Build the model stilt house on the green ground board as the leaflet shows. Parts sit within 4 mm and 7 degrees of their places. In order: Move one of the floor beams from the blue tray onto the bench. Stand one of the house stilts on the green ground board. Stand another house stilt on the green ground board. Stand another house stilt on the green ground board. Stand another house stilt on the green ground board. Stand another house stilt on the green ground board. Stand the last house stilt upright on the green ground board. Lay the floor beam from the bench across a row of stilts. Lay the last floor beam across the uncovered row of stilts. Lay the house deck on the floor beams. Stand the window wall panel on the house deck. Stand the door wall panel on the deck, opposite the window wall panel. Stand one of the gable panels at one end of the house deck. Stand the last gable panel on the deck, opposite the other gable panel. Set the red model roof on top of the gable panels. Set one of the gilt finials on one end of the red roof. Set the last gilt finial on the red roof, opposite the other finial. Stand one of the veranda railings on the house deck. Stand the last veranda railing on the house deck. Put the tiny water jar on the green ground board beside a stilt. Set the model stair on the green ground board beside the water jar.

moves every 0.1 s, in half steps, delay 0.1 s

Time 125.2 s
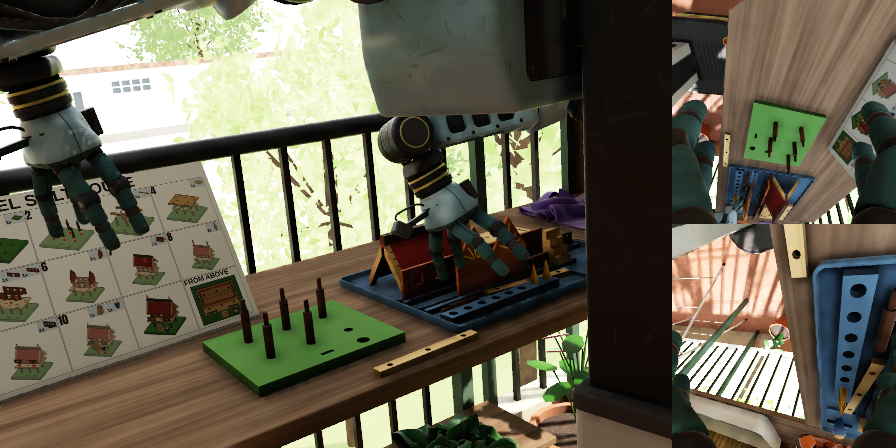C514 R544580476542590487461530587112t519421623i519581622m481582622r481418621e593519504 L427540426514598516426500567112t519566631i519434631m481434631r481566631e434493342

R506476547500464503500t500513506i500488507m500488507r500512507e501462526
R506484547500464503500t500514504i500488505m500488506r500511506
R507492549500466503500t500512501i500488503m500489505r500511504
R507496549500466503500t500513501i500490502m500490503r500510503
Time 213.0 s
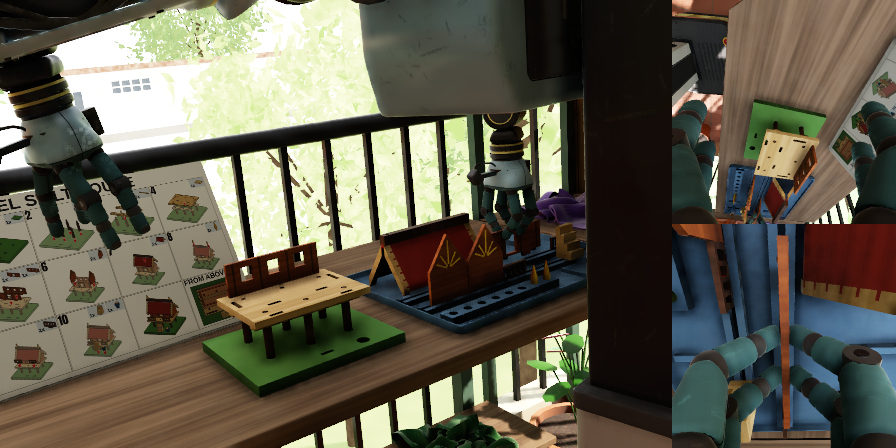C514 R570583541500600501446499584000t518492630i519509631m481509630r481493630e622486505 L427540426514598516426500567112t519566631i519434631m481434631r481566631e434493342

R421388443
R395410424
R375438409
R364466400e425528547
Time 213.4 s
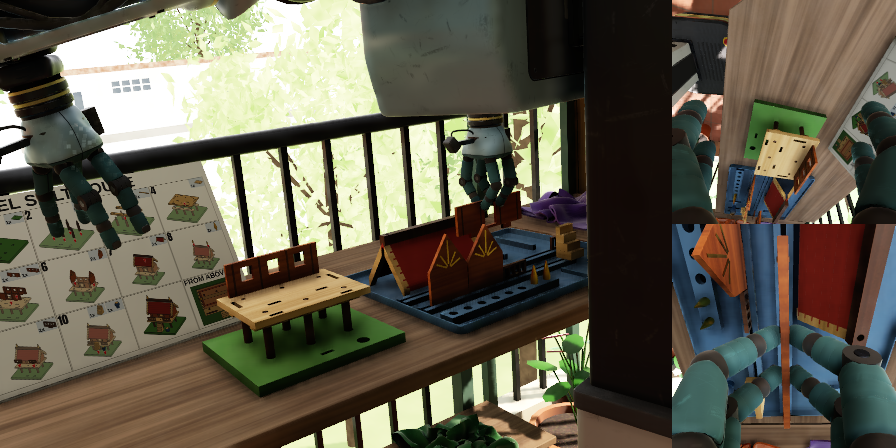C514 R557567532500600501446499584000t518492630i519509631m481509630r481493630e624483504 L427540426514598516426500567112t519566631i519434631m481434631r481566631e434493343

R359482396
R359492396
R358496395
R359498394
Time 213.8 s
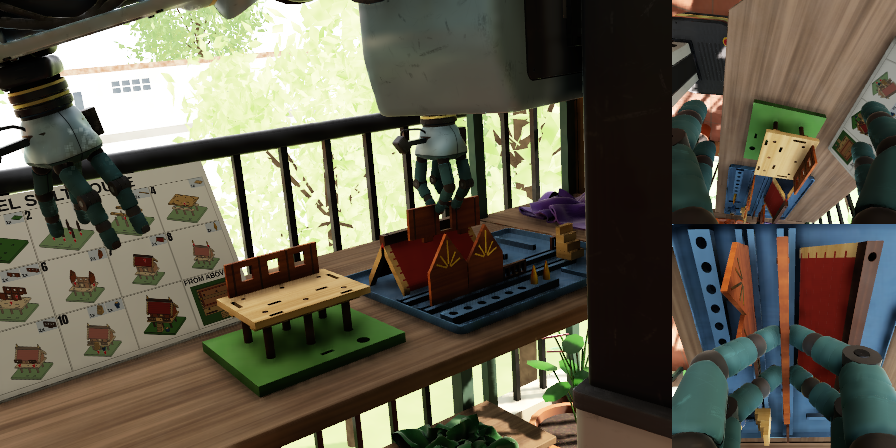C514 R535565517501600501446500584000t518492630i519509631m481509630r481493630e611488512 L427540426514598516426500567112t519566631i519434631m481434631r481566631e434493343

R358498395
R358498395e345540514
R358498395e339534501
R356498393e337530485
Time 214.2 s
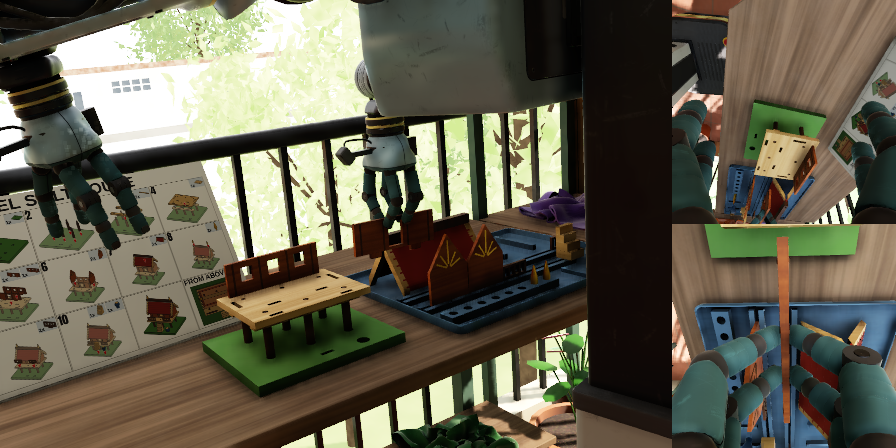C514 R512565501501600501446500584000t518493630i519509631m481509630r481493630e589495517 L427540426514598516426500567112t519566631i519434631m481434631r481566631e434493342

R359498394e339526470
R364498397e346522456
R374498405
R394502419
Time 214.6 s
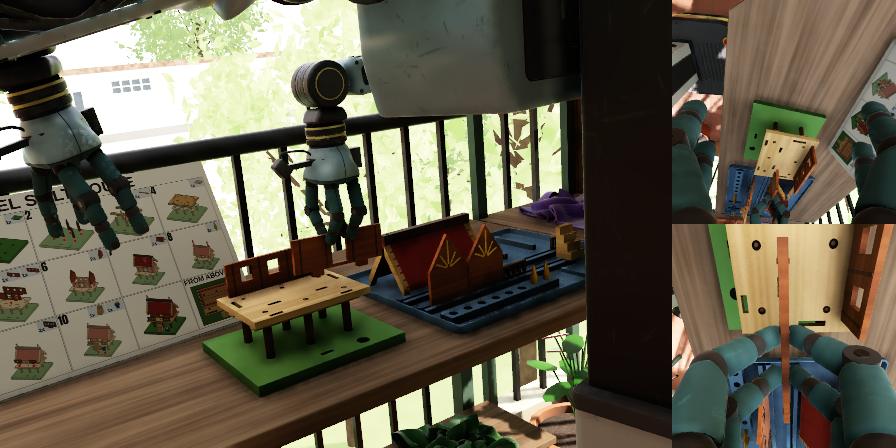C514 R490565485501600501446500584000t518493630i519509631m481509630r481493630e563500514 L427541426514598516426500567112t519566631i519434631m481434631r481566631e434493342

R416508437
R445514460500498503500
R471516477
R489514491
